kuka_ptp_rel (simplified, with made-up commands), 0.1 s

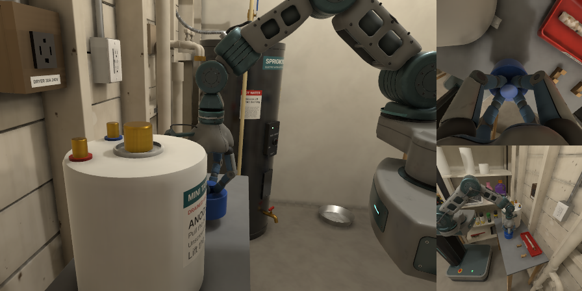R joints 71 -91 44 91 0 45 108, 524 -9 99, 0 0 -100, 4 -100 0, 21, tips 0 -20 156, 19 0 156, 0 20 157, -21 0 156. Torso joints 582. Camera 262 591 399, 36 -89 -29, -92 -38 4

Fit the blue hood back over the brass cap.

PTP_REL {A1 -0.58, A2 0.42, A3 -3.10, A4 -0.03, A5 0.00, A6 3.12, A7 0.15}
GRIP(6.3)
